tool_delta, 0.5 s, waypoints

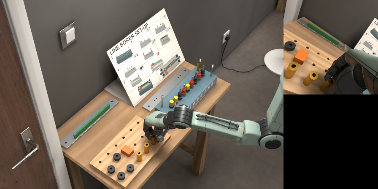R 47 1359 1014, 0 100 0, -66 0 75, 11, tips 19 42 149, 31 72 150, 8 72 149, -13 48 75. Base. Camera 1426, 0 73 68, 100 0 0

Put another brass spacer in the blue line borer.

R500500476500500500489t501512496i499493498m500495498r500502494
